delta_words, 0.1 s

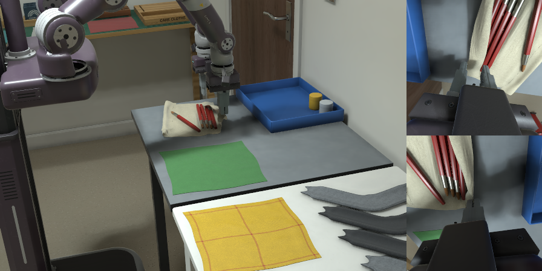R 30 701 1641, -1 100 4, 97 0 26, 2. L -11 699 1797, 2 100 -4, -97 1 -26, 29. Base. Camera 766, -2 43 90, 100 5 0

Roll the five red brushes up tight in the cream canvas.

R right 0 close 1 L left 2 down 2 near 1 B500500500
